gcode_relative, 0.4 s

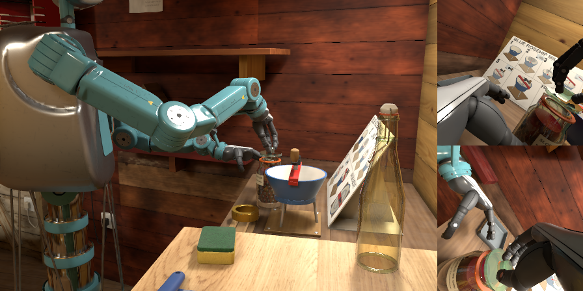R 625 -60 192, 27 -12 -95, 56 82 6, 17, tips 15 31 124, 21 62 125, 4 63 125. L 607 16 109, 27 -90 -36, -96 -28 0, 96, tips 15 12 123, 21 -106 124, 4 -106 125. Base. Camera 219 -1248 462, 20 96 -21, 98 -20 -1

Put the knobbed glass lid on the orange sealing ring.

T1 G91 G1 X-0.7 Y1.4 Z-13.0 A0.7 B0.2 C0.0 S1.7
